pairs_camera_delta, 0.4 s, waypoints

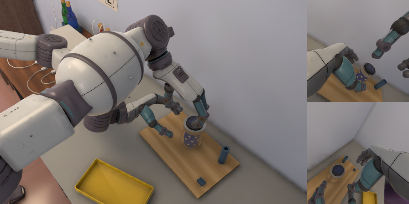R 87 27 758, 0 68 74, 79 46 -42, 80, tips 21 7 153, 33 108 155, 9 108 154. L 65 63 875, 84 52 15, -32 69 -65, 88, tips 21 -4 153, 30 -112 154, 6 -112 154. Camera 809, 0 -68 -74

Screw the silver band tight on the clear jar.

R: position x=-2 y=+0 z=-1 rotation rx=-0.1 ry=-0.3 rz=+0.2 grip=+1 thumb thumb_x=+0 thumb_y=+0 thumb_z=+0 index index_x=+1 index_y=+0 index_z=+0 middle middle_x=+0 middle_y=+0 middle_z=+0 | L: position x=-36 y=-37 z=-24 rotation rx=+1.1 ry=+1.3 rz=+6.2 grip=-1 thumb thumb_x=+0 thumb_y=-1 thumb_z=+0 index index_x=+0 index_y=-1 index_z=+0 middle middle_x=+0 middle_y=+0 middle_z=+0
